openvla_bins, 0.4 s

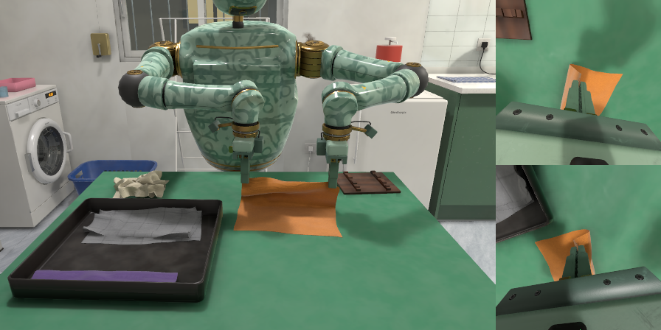R -7 34 1004, -1 92 39, 13 -38 91, 2. L 215 44 972, 1 92 38, -13 38 -92, 2. Base. Camera 479, -1 -93 -36

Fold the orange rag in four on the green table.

124 149 106 139 128 127 0 126 149 105 139 128 127 0 128 128 128
